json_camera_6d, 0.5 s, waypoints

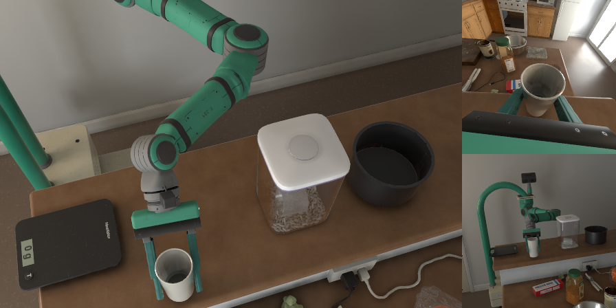R -103 267 958, 16 98 10, -98 17 -11, 67. Camera 1011, 0 -55 -83
{"arm": {"position": [-0.103, 0.267, 0.958], "rotation": [0.120, 0.078, -0.990, -0.980, 0.171, -0.106], "gripper": 0.067}}

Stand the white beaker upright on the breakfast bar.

{"arm": {"position": [-0.106, 0.276, 0.972], "rotation": [0.120, 0.079, -0.990, -0.980, 0.170, -0.105], "gripper": 0.057}}
